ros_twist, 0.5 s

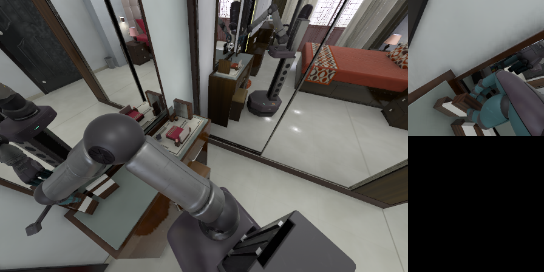R 491 436 154, 12 -13 -98, 71 70 0, 14, tips 15 31 124, 24 59 126, 6 60 125, -10 40 64, -21 39 58. Base. Head -38 48. Camera 4 108 775, 53 -41 -75, -61 -79 0

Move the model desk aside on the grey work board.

twist: {linear: {x: -0.001, y: 0.001, z: 0.046}, angular: {x: 0.00, y: 0.00, z: 0.00}}
gripper: {position: 0.000}
thumb: {thumb_x: 0.001, thumb_y: 0.004, thumb_z: -0.001}
index: {index_x: -0.001, index_y: -0.002, index_z: -0.001}
middle: {middle_x: -0.001, middle_y: -0.005, middle_z: -0.002}
ring: {ring_x: 0.000, ring_y: 0.000, ring_z: -0.006}
little: {little_x: 0.000, little_y: 0.001, little_z: -0.003}
cmd_vel: {linear: {x: 0.000, y: 0.000}, angular: {z: 0.000}}
head: {pan: 0.00, tilt: 0.00}
